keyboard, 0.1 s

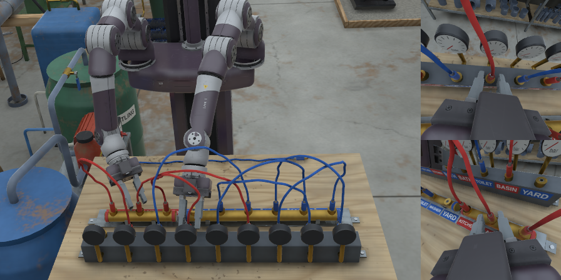R -267 1015 1174, 39 60 -70, -88 1 -48, 31. L -109 986 1043, -12 69 -72, -99 0 16, 31. Base. Camera 1084, -3 57 82, 100 5 0

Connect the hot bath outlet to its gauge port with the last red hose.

L> z6
